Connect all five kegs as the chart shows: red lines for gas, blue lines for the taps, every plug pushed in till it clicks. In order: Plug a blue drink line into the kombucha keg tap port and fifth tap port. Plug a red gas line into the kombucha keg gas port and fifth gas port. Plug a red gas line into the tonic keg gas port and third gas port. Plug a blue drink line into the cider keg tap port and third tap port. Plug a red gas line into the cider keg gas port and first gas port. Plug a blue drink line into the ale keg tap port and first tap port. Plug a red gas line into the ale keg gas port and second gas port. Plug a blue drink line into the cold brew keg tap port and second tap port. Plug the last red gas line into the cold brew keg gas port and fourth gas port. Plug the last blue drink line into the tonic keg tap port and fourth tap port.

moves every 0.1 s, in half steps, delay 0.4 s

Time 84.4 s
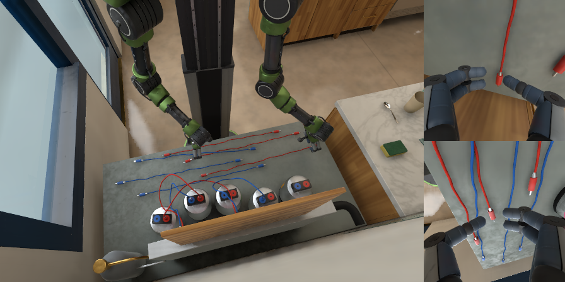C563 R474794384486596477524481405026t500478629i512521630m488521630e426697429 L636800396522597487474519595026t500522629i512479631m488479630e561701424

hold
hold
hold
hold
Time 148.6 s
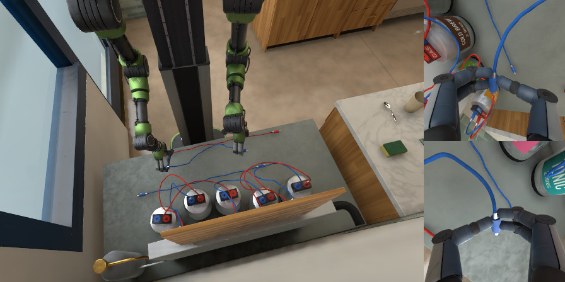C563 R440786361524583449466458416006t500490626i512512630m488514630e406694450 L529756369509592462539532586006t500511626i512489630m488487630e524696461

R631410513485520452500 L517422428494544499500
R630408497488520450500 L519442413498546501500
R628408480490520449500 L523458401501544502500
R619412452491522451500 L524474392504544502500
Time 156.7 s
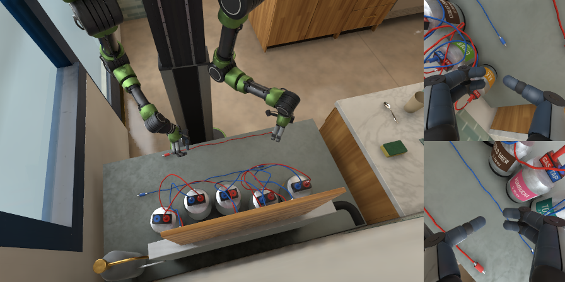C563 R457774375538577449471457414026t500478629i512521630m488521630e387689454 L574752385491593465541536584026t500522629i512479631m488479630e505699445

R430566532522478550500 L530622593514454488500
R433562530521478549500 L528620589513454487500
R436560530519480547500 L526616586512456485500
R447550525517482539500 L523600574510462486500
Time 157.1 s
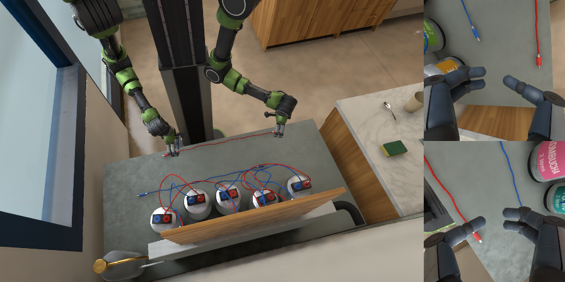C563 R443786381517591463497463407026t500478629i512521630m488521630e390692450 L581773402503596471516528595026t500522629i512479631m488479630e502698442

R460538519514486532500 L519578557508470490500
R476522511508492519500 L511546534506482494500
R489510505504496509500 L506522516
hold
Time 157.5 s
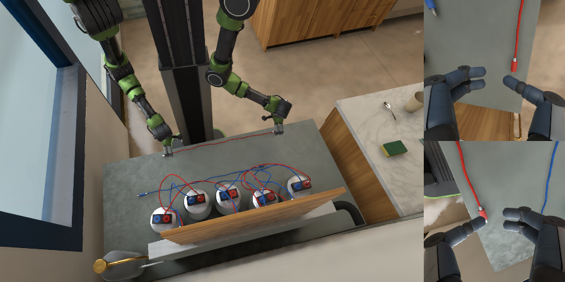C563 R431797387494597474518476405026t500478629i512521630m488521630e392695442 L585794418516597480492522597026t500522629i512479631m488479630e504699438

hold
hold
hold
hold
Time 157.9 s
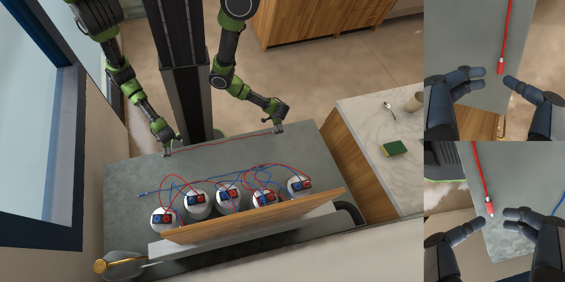C563 R428800388487597478523481405026t500478629i512521630m488521630e393696440 L587800422520597484485520597026t500522629i512479631m488479630e507700436

R502502499 L503500501
R503502498
L502500499
hold
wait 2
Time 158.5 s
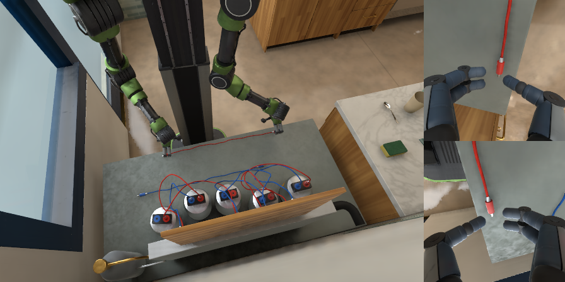C563 R428800388487597478523481405026t500478629i512521630m488521630e393696439 L587800422520597484485519597026t500522629i512479631m488479630e507700436

R501518502509494503500 L499520503510500501500
R502538503516490506500 L501540504518498502500
R502552503518488505500 L501552504521498503500
R501552502515492504500 L501552504516500502500
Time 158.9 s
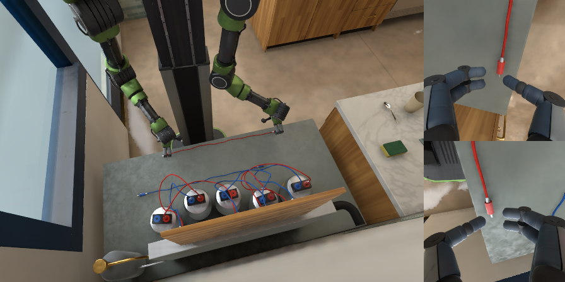C563 R428800388487597478523481405026t500478629i512521630m488521630e393696439 L587800422520597484485519597026t500522629i512479631m488479630e507700436

R501544502 L499544503510500501500
R498534501504498502500 L498532501
R498520504 L498518501
hold
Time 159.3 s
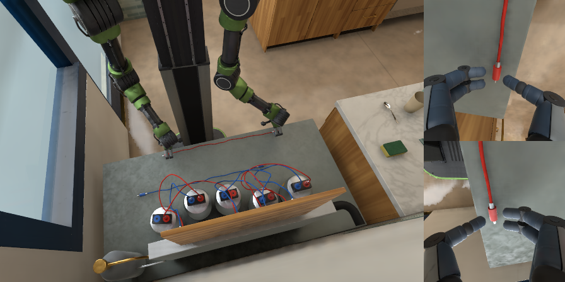C563 R428808388485598486529491405026t500478629i512521630m488521630e399699432 L587808423519598494484509598026t500522629i512479631m488479630e515701434

R498504501
Rt500499501
Lt500501501
Rt500502501i500496500m500496500 Lt500497501i500504500m500504500
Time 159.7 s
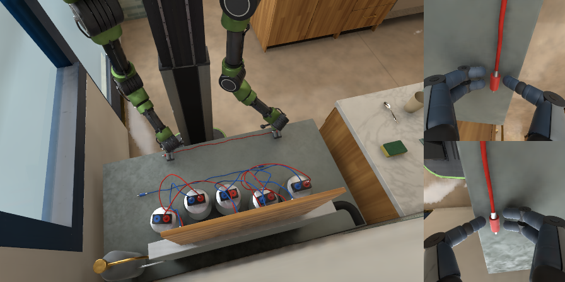C563 R428812389484598488530493405025t500479629i512521630m488521630e402699429 L587812423520598497484507599026t500521629i512479631m488479630e518701433

Rt500503501i500495500m500495500 Lt500496501i500505500m500505500
Rt500503501 Li500505500m500505500
Rt500503501i500495500m500495500 Lt500496501i500505500m500505500
Rt500503501i500495500m500495500 Lt500496501i500505500m500505500
Rt500504501i500495500m500495500 Lt500496501i500505500m500505500
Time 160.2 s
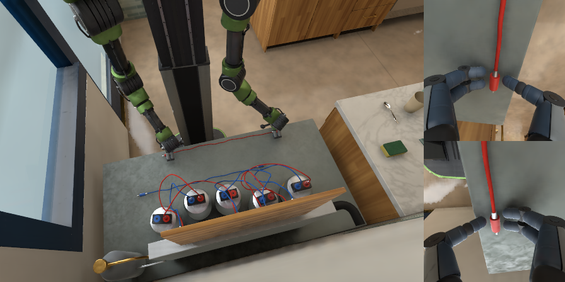C563 R428812389484598488530493405022t500480628i512519630m488519630e402700429 L587812423519598497484506599022t500520629i512481631m488481630e518701433

Rt500504501i500495500m500495500 Lt500501501i500505500m500501500
Rt500498501i500495500m500501500 Lt500500501i500501500
Rt500499500i500500499m500499499 Lt500494496i500504497m500506497
Rt500506496i500496497m500494496 Lt500487492i500509494m500511494
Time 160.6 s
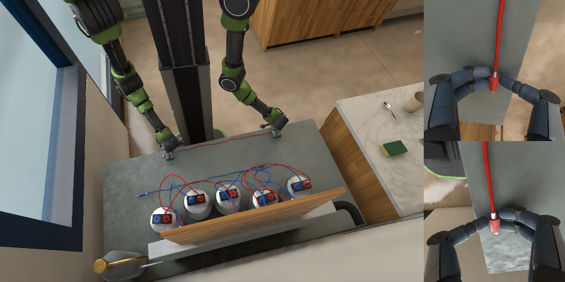C563 R428812389484598488530493405013t500484628i512513630m488514631e402700429 L587812423519598497484507599012t500515629i512487631m488486631e518701433

Rt500513492i500492495m500489494 Lt500483488i500513492m500514492
Rt500517489i500488493m500486493
hold
Lt500486491
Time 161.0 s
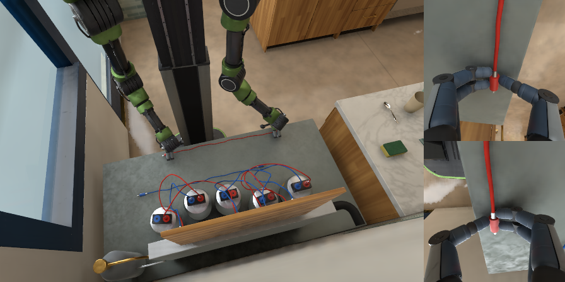C563 R428812389484598488530493405011t500484628i512511630m488513631e402700429 L587812423519598497484507599009t500514628i512489630m488487631e518701433

Rt500514491
hold
hold
hold
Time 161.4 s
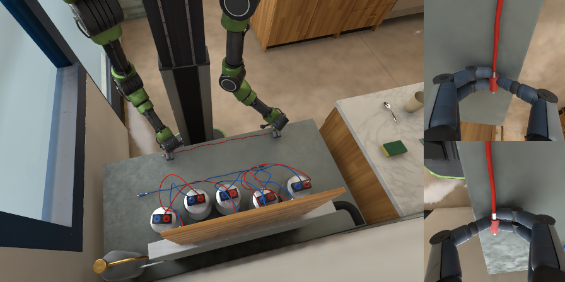C563 R428812389484598488530493405007t500487627i512510630m488512630e402700429 L587812423519598496484507599007t500512626i512489630m488487630e518701433

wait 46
R510464501496496498500 L494458492493498500500
R525430498489492495500 L488418479483494499500
R549404491484480491500 L484386455474486501500
R569400485481470489500 L482376433467480505500
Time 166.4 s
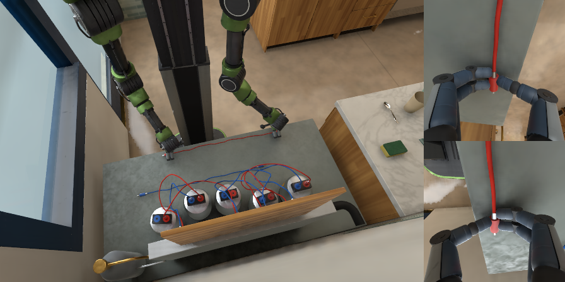C563 R428812389484598488530493405007t500488626i512510630m488512630e402700429 L587812423519598496484507599007t500512627i512489630m488487630e518701433

R585398477479462487500 L482374416464476507500
R593398474479460487500 L483374410461476509500
R595400473481458489500 L485376409461476509500
R593400474481458489500 L485374409458476509500
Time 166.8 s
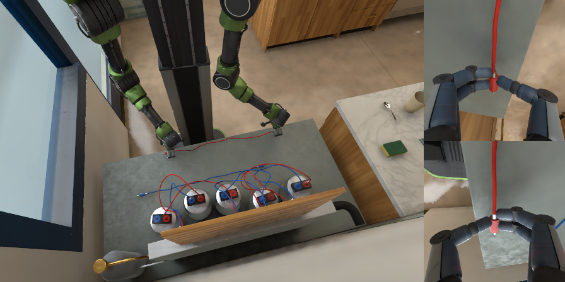C563 R434801387489597480537486408006t500488626i512510630m488512631e394698433 L586798418520597487479517596007t500512627i512489630m488487630e507700437

R591400471479458487500 L481376410459476511500
R588400470479460487500 L478374409459476511500
R587400468479460487500 L472376408460476512500
R588400466479458490500 L470378407460476515500
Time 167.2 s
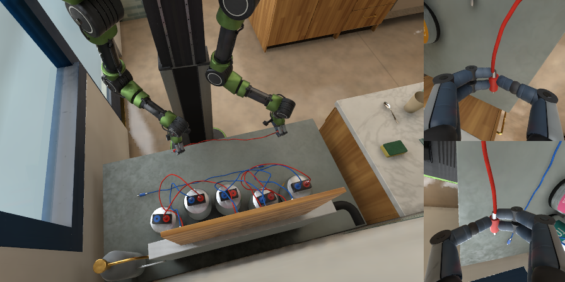C563 R450783382502594467557472422006t500488626i512510630m488512631e390697429 L583776401519593469464536586007t500512627i512489630m488487630e502699441

R586400460479458490500 L464382406459478518500
R583400455480458492500 L456386405458478521500
R576402445480458492500 L443394403459480525500
R569404435481456493500 L430402405461484531500
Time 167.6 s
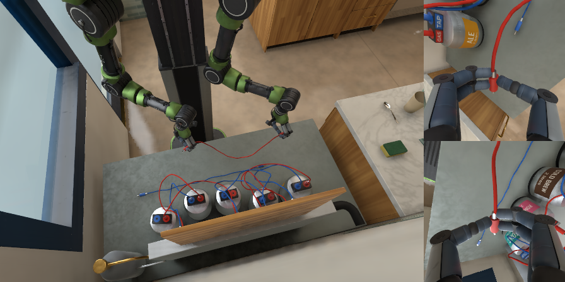C563 R467765377519589458571458443006t500488626i512510630m488512631e392698425 L579754385520584450449552568007t500512627i512489630m488487630e502698443

R556410417486458497500 L414418406461488538500
R546418402488458501500 L400434408463494546500
R532436385494460506500 L388454411465498552500
R519454374498460511500 L382472413467504558500
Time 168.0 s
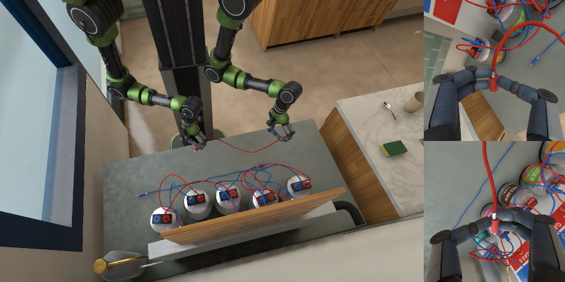C563 R482747368535582455580449469006t500488626i512511630m488512631e399700422 L571734367519573434434559547007t500512627i512489630m488487630e503698445

R508474365503464515500 L379492415468506560500
R499492361505466518500 L378506418468506560500
R492510361507468522500 L377524421469506562500
R490526365507468522500 L382536420468508560500
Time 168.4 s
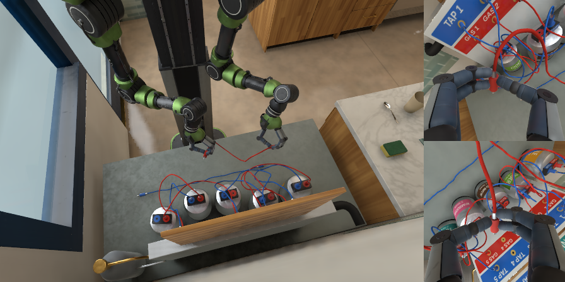C563 R490733350545581462586449494006t500488626i512511630m488512631e413701416 L553723351504561421418547532007t500512627i512489630m488487630e505698448

R490544370510470522500 L405546405466508549500
R495558376510472522500 L435556392464506536500
R498568386509476521500 L464582406471502522500
R503570397506478520500 L481604438481500511500
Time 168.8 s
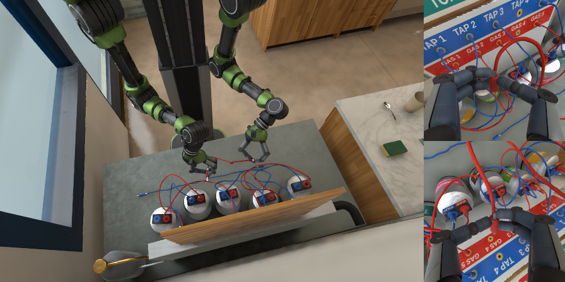C563 R490733325543587475590459511006t500488626i512511630m488512631e427699400 L531724335482542411407521529007t500512627i512489630m488487630e509698451

R507558416504486514500 L484604479
R508540440501492509500 L482584505496500501500
R505522468 L483550514
hold
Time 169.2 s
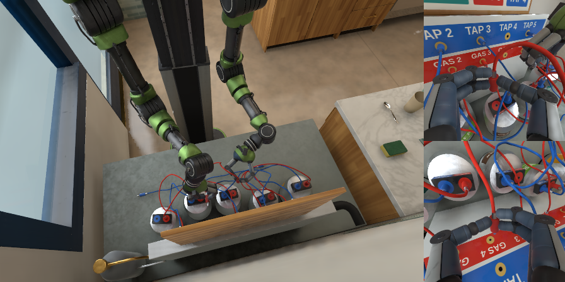C563 R489743303534593487592469524006t500488626i512511630m488512631e437691382 L520735318472519406405507529007t500512626i512489630m488487630e518701440

hold
R498500501
hold
hold
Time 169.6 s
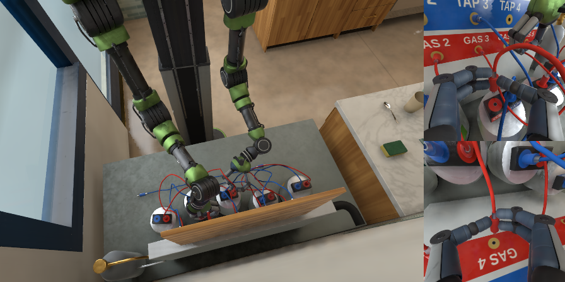C563 R491750292530595490592474529006t500488626i512511630m488512631e441686374 L517749317472516405405507529007t500511626i512489630m488487630e520701437

hold
hold
hold
R498498504 L495498503
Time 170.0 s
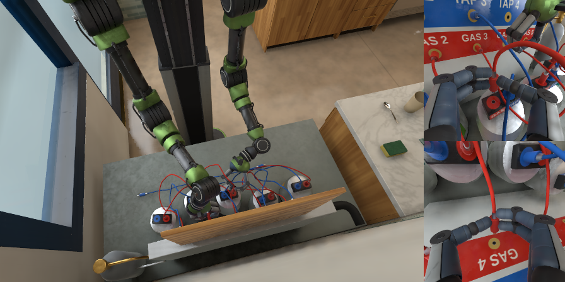C563 R491750292530595490592474529006t500488626i512511630m488512631e441686374 L517749317472516405405507529007t500511626i512489630m488487630e520701437

R496498505 L495498503
hold
hold
hold
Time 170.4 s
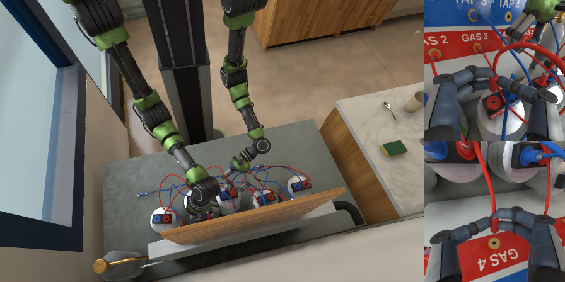C563 R491750292530595490592474529006t500488626i512511630m488512631e441686374 L517749317472516405405507529007t500511626i512489630m488487630e520701437

hold
hold
R501498487 L498512501
R504498473 L498526501
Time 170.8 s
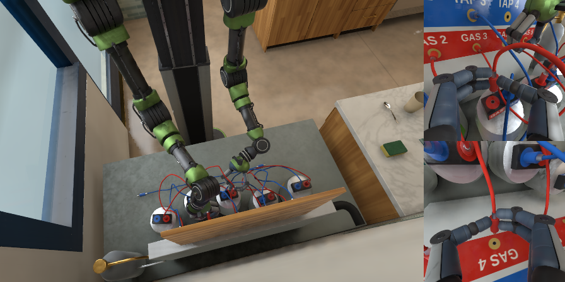C563 R490750292530595490592474529006t500488626i512511630m488512631e441686374 L517749317472516405405507529007t500511626i512489630m488487630e520701437

R506498462 L500536500
R506498462 L500536500503500501500
R505498468 L499532503
R504498473 L499524503
L498516504
hold
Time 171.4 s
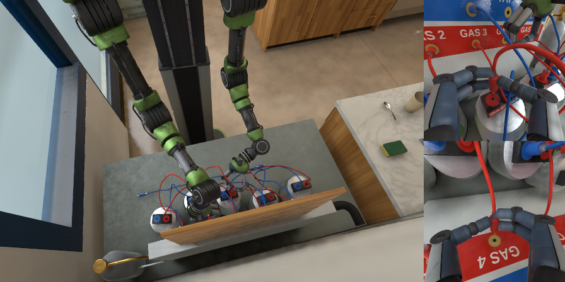C563 R491750288530595490592474529006t500488626i512511630m488512631e444682369 L517754317472516405405507529007t500511626i512489630m488487630e521701434

hold
hold
hold
hold
